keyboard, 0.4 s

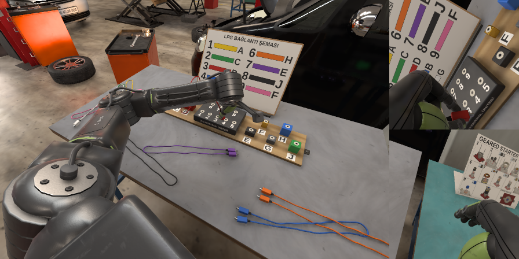R 608 341 11, -11 98 14, 78 -1 62, 96, tips 15 -12 123, 21 106 124, 4 106 125, -13 107 122, -28 104 102. L 104 421 497, -28 93 25, -62 2 -78, 2, tips 16 -34 124, 16 -56 126, 7 -45 62, -10 -43 56, -22 -42 51. Base. Head 42 45. Camera 1377, 0 71 70, 100 0 0

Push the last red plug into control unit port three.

L> d33 f1 w43 i8 q9 j11 x2
